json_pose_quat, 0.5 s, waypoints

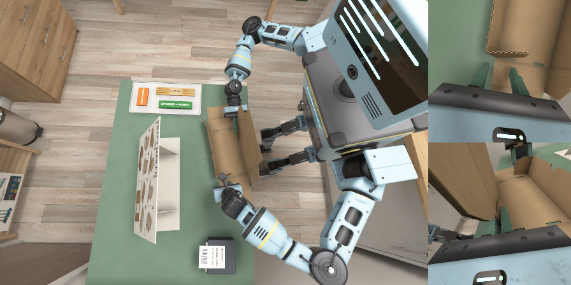R 396 -32 884, 0 95 -31, 100 0 1, 7. L 508 209 878, 2 -42 -91, -100 -1 -2, 45. Base. Camera 607 261 1770, -9 -27 -96, -99 15 5
{"right": {"position": [0.396, -0.032, 0.884], "rotation": [0.413, -0.568, -0.575, -0.419], "gripper": 0.007}, "left": {"position": [0.508, 0.209, 0.878], "rotation": [0.144, 0.694, -0.687, 0.159], "gripper": 0.045}, "base": [0.000, 0.000, 0.000]}

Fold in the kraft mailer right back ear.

{"right": {"position": [0.396, -0.031, 0.883], "rotation": [0.414, -0.569, -0.576, -0.417], "gripper": 0.000}, "left": {"position": [0.420, 0.265, 0.890], "rotation": [0.206, 0.683, -0.670, 0.206], "gripper": 0.056}}
